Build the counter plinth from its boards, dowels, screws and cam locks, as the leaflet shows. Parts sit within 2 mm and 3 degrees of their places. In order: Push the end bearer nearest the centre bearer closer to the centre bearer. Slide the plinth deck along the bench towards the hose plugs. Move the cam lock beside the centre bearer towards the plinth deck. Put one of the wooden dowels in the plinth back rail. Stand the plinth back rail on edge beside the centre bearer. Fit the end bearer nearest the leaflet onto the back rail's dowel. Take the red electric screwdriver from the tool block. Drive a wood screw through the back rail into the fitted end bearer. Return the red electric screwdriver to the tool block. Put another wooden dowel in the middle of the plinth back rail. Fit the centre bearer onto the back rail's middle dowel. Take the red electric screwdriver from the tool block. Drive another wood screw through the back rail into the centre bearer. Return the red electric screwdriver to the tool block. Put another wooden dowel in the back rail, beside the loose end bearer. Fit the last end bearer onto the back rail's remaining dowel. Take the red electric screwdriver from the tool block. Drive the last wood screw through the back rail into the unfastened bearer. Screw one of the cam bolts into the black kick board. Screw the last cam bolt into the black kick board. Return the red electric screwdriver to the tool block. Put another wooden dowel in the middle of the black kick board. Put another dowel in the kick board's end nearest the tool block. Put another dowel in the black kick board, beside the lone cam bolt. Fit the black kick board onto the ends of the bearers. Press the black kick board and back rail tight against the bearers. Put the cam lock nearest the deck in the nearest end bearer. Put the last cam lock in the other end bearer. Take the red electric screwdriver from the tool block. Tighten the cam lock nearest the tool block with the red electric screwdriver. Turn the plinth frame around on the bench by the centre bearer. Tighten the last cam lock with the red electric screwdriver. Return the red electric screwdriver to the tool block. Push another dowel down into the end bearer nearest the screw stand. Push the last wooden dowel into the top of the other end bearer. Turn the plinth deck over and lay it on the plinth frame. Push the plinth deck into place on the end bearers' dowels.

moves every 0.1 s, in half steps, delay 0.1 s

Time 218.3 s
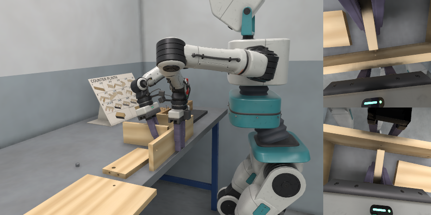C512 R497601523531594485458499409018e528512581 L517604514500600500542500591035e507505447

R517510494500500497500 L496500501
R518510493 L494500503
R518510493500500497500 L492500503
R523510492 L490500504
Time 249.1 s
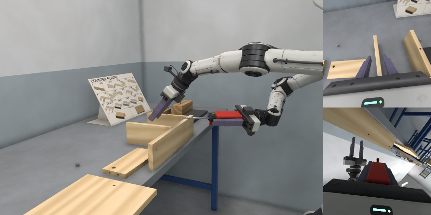C512 R545568499402493481516532407042e649552576 L489573527442577527543500590043e569510446

R501532499479530499500
R503532500479530499500
R504534499482532499500e489546432
R508534500483532497500
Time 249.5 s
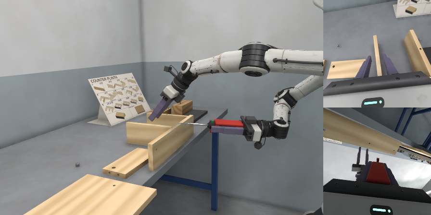C512 R546577499401492509490515402042e646567558 L489573527442577527543500590043e569510446

R513534499483532497500
R516536499484534496500
R518536499484534496500
R520532497486530497500
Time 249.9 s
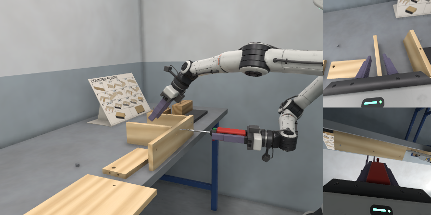C512 R548584498405497531468505405042e646574546 L489573527442577527543500590043e569510446

R513518499492518497500
R504506499
hold
hold
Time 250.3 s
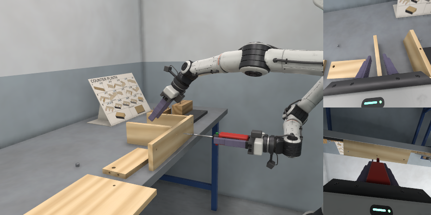C512 R551588498409500542458501409042e647578536 L489573527442577527543500590043e569510446

hold
hold
R499498501
hold
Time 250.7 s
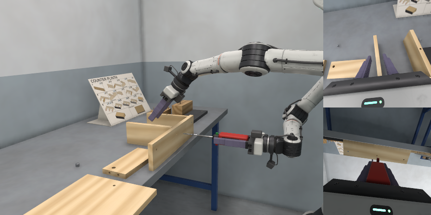C512 R551588498409500542458501409042e647578536 L489573527442577527543500590043e569510446

hold
hold
L500526500
L500552500
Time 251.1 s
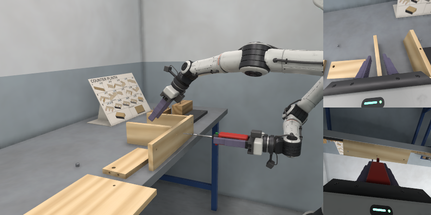C512 R551588498409500542458501409042e647578536 L489573527442577527543500590043e569510446

L500562500
L500558500
L501552501
R499500499 L499544501
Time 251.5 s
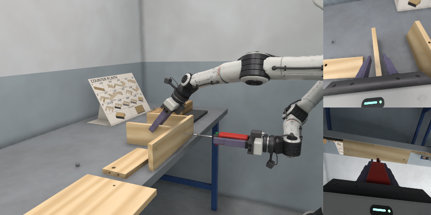C512 R551588498409500542458501409042e647578536 L489587527442577527543500590043e569517448

L500536500
R500498500 L500528500
L499516499
hold
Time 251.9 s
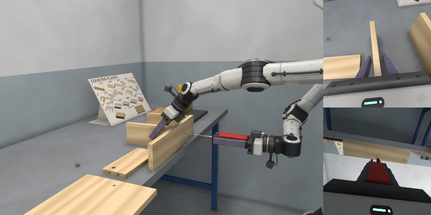C512 R550588498409500542458501409042e647578536 L489594527442577527543500590043e571522450

hold
L500498500500500500460
L500498500500500500460
L501498501500500500460
hold
L500500500500500500473
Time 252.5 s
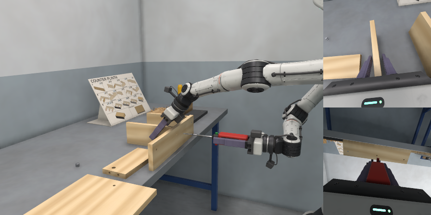C512 R550588498409500542458501409042e647578536 L489594527442577527543500590027e571523450

hold
hold
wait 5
R489504506500502500500
R477510511
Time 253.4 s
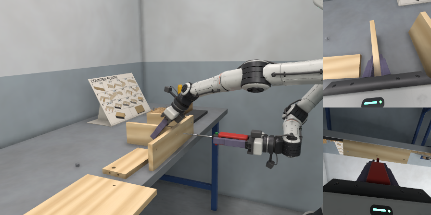C512 R550588498409500542458501409042e647578536 L489594527442577527543500590017e571523450

R477508511497502500500
R483504508 L500500500
R487502504
R490500504
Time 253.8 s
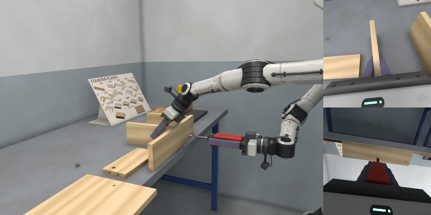C512 R546589501410500543457500410042e645577535 L489594527442577527543500590017e571523450

hold
hold
hold
R500500500
hold
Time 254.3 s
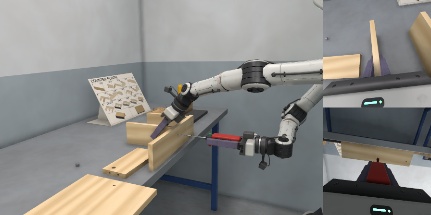C512 R545590501410500543457500410042e645577535 L489594527442577527543500590017e571523450

R497500503
R494498503
R493498504503500500500
R493498504
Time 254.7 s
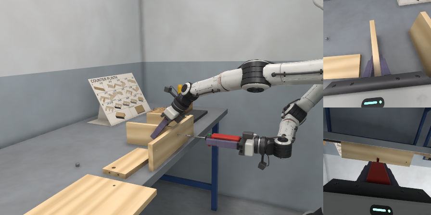C512 R544590502410500543457500410042e645576535 L489594527442577527543500590017e571523450

R490500504
R489500506
hold
hold
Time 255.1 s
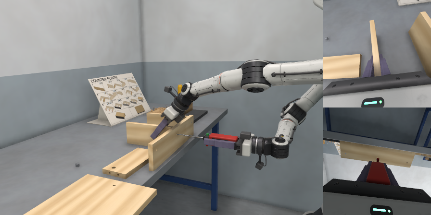C512 R542590503410499543457501410042e644576535 L489594527442577527543500590017e571523450

hold
hold
R494500503
R489500506
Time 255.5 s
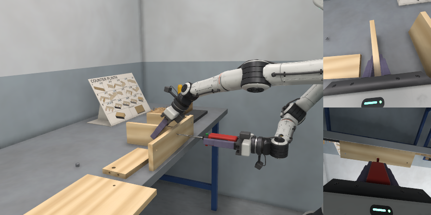C512 R542590503410499543457501410042e644576535 L489594527443577527543500590017e571523450

R487498507
R489498506 L500500500
R490500504 L504500499
R492500503 L506500497
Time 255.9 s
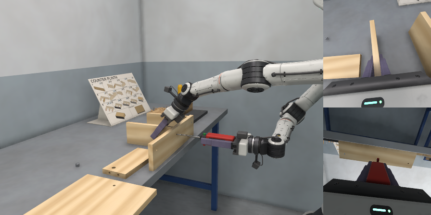C512 R539590504410499543457501410042e643575535 L489594527442577527543500590017e571523450

R491500506 L510500496
R489500508 L514500494
R483500511 L517500494
R482498515499502499500 L518502496
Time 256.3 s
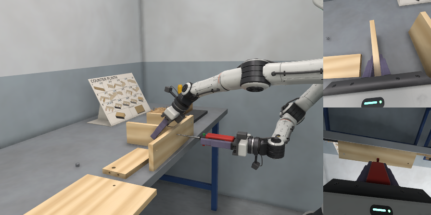C512 R539590503410499543457501410042e643575534 L489594527442577527543500591017e570522449

L520502497
R482496518
hold
hold
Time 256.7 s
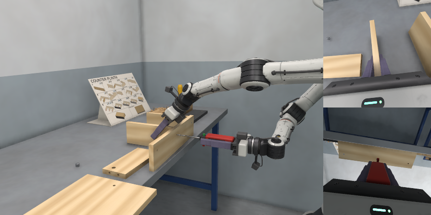C512 R539590503410499543457500410042e643575534 L489594526441576527542500591017e570521448

hold
hold
hold
hold
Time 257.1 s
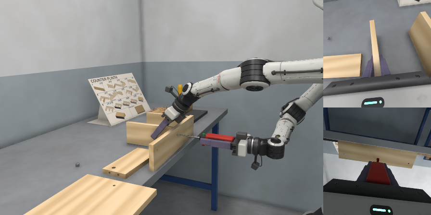C512 R539590503410498543457501410042e643575534 L489594526441576527542500591017e570521448

R480500517
R477500520
R476500521
R476500521
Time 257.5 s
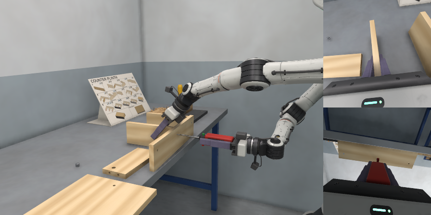C512 R538590503410498543457501410042e642575533 L489594526441576527542500591017e570521448

R476500521
R476500521
R474500523
hold
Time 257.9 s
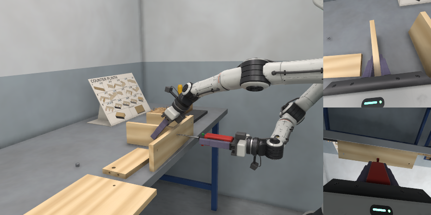C512 R538590503410498543457501410042e642575533 L489594526442577527542500591017e570521448

hold
hold
R474500523
R474500523
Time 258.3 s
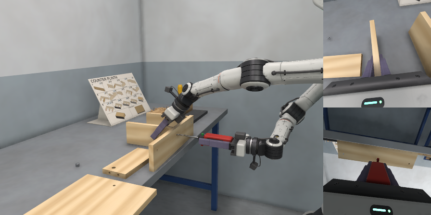C512 R537590504410498543457501410042e642575533 L489594526441576527542501591017e570521448

hold
R476500524
R476500524
R474500523
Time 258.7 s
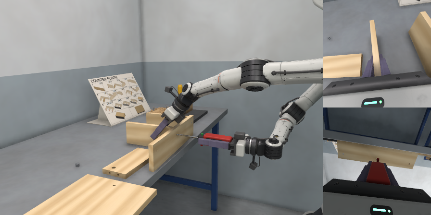C512 R537590504410498543457501410042e642574533 L489594526441576527542501591017e570521448

R474500523
hold
R476500524
R476500524
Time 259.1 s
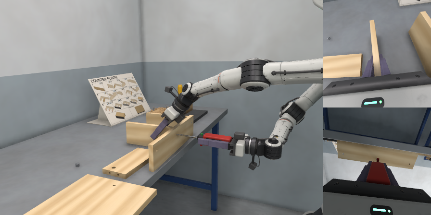C512 R537590504410498543457501410042e642574533 L489594526441576527542501591017e570522448

hold
R474500523
hold
hold
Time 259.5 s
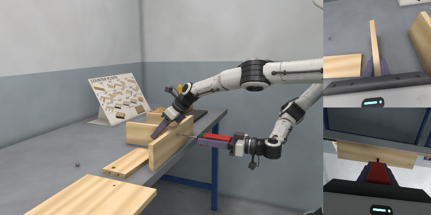C512 R536590504410498543457501410042e642574533 L489594526441576527542501591017e570521448

R476500524
hold
R476500524
hold
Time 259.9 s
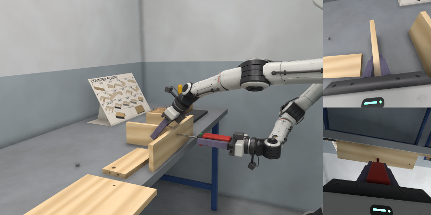C512 R536590504410498543457501410042e642574533 L489594526441576527542501591017e570521448

R474500523
hold
hold
R476498524
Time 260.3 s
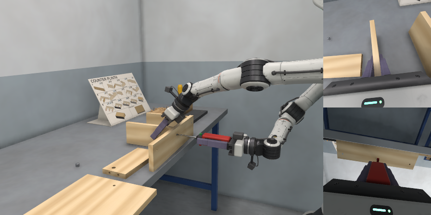C512 R536590504410498543457501410042e641574533 L489594526441576527542501591017e570522448

hold
R476500524
R476500524
hold
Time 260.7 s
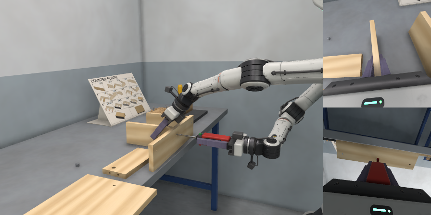C512 R535590504410498543457501410042e641574533 L489594526441576527542501591017e570521448

R474500523
hold
hold
R476498524
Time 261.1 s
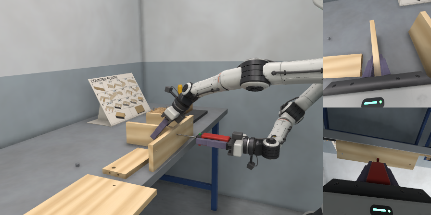C512 R535590504410498543457502410042e641574533 L489594526441576527542501591017e570522448

hold
R476500524
hold
R476500524
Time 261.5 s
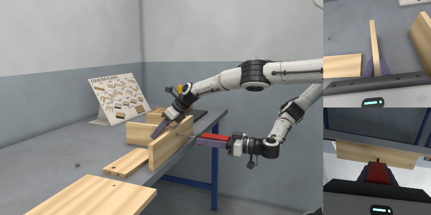C512 R535590505410498543457502410042e641574533 L489594526441576527542501591017e570522448

hold
R476500524
hold
R476500524
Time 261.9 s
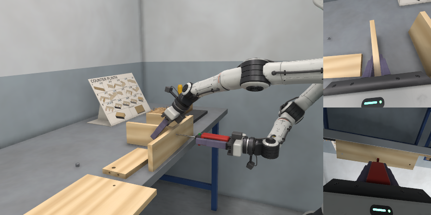C512 R535590505410498543457502410042e641574533 L489594526441576527543501590017e570521448

hold
R476498524
hold
hold
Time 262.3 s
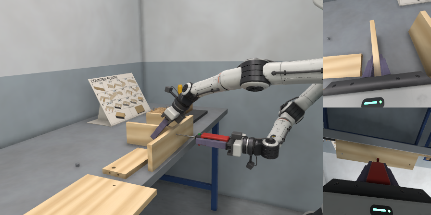C512 R535590505410498543457502410042e641574533 L489594526442577527543501590017e570522448

R474500525
hold
R476500524
hold
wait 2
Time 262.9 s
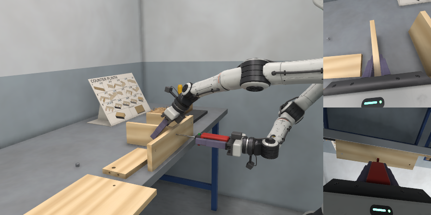C512 R534590505410498543457502410042e641574533 L489594526442576527543501590017e570522448

R474500525
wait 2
R482498521 L517502500
R487498518 L511502500
R493500516 L507502499501500499500
R499500513 L504502499
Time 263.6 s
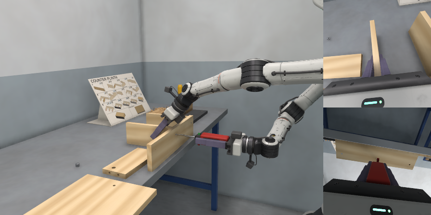C512 R534590505409499542458502409042e641574534 L489594526442577527543501590017e570522448

R510502507
R520502500 L503502500
R533502493
R535498485
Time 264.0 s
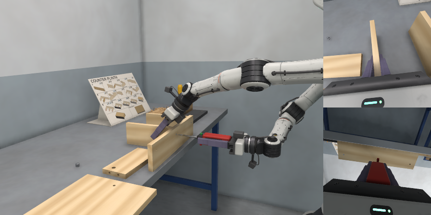C512 R537590505410500543457500410042e642574535 L489594526442577527543501590017e570522448

R524498487
hold
hold
hold
hold
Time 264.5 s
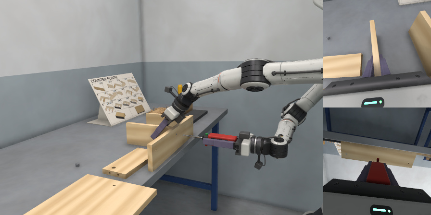C512 R541590503410500544456500410042e644576534 L489594526442577527543501590017e570522448

hold
L500500500500500500500
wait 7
R504496504 L500500500500500500526
R524476527
R546454550 L500494500
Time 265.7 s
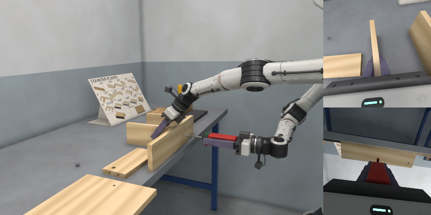C512 R542590503410500543457500410042e644576535 L490594526442577527543501590017e570522448

R555444561 L499464501503500500500
R555442561 L500430500
R555442561 L506414492
R555442561 L517420483500498497500
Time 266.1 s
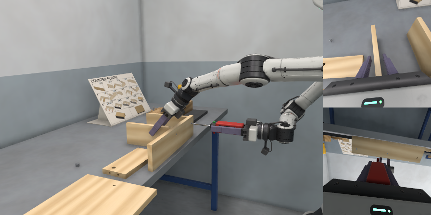C512 R553579515410500543457500410042e651575551 L489587526442577528543500590043e568517446

R548436551e525478559 L534440458499494490500
R531432534e508476540 L554460432496490484500
R490450490e475488491 L563470418496488482500
R452474449e445500447 L564476417496486482500
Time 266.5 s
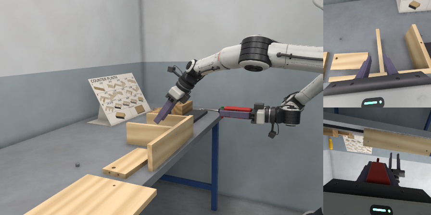C512 R562566526410500543457500410042e657571564 L497573517446580524539498592043e565504434

R434490428e434504425 L564480417496486479500
R432496426e441498423 L565478418496488479500
R434498425e447492423 L568476418494488480500
R438498429 L567476417494486480500
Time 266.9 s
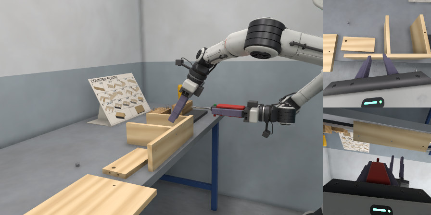C512 R550562513410499544456501410042e645571549 L511567499455588518530496595043e564495417

R462500456 L565476418494486480500
R487500484 L567474420496488482500
R499500499 L567474420496488482500
L565476418494486480500e520484435
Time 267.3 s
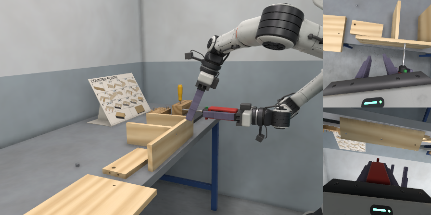C512 R541562503410500544456500410042e638570539 L526562481466593512520495598043e566490401

L565476418496486479500e523486438
L567476420496486479500
L568476418494488480500
L568474418494488480500
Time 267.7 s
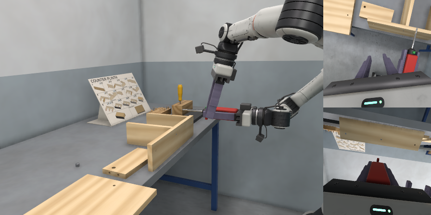C512 R541563503410500543457500410042e638570539 L540556464478597507509495599043e571488386

L567474420494486480500
L567474420494486480500e533506442
L567472420494488480500e536508442
L563474427496488482500
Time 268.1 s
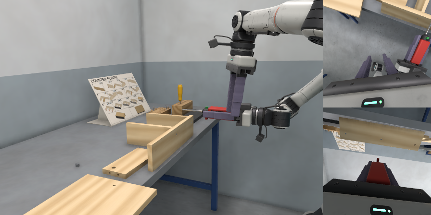C512 R541563503410500543457500410042e638570539 L555550446491600502499498600043e578490372

L540486455499492487500
L513496484
L501500499497500497500
hold
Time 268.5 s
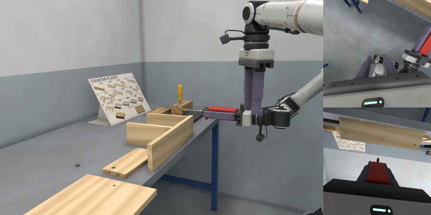C512 R541562503410500543457500410042e638570539 L564547436499600501494499600043e583493364

L500500500
Re480474511
Re460448522
Re455436522
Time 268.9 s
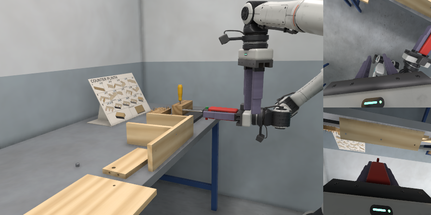C512 R541562503410499543457500410042e634564542 L564547436500600500494500600043e583492364

Re459436515
Re460434508
Re462432504
Re465432498
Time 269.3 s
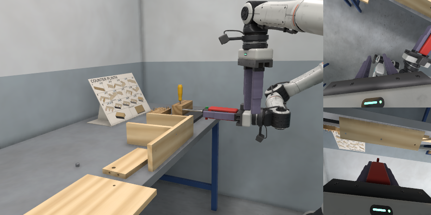C512 R541562503410499543457500410042e625550544 L564547436500600500494500600043e583492364

Re468432493
Re472434489
Re483456491
hold
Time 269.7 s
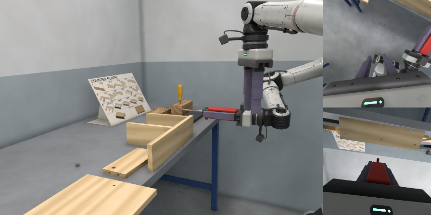C512 R541562503410499543457500410042e620537542 L564547436500600500494500600043e583492364

hold
hold
B503500500
B510500500
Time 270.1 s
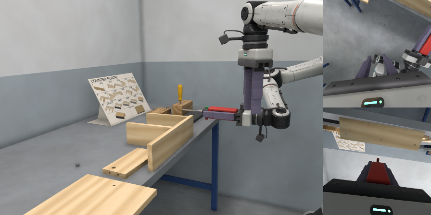C512 R541562503410500543457500410042e620537542 L564547436500600500494500600043e583492364

B519500500
R497502503 B529500500
B538500500
B546500500
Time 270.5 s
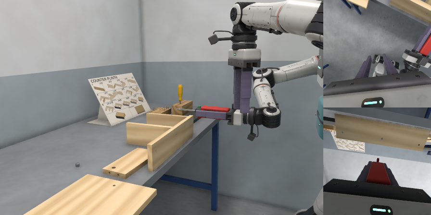C512 R533562507410500543457500410042e613537546 L555547440500600500494500600043e576492368

B553500500
B559500500
B563500500
B565500500
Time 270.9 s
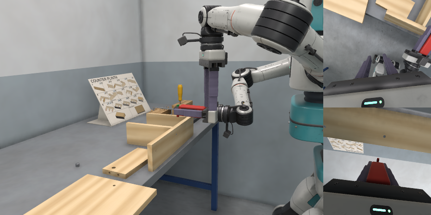C512 R508563520410500543457500410042e586537559 L530547453500600500494500600043e549492381

B567500500
B568500500
B566500500
B563500500
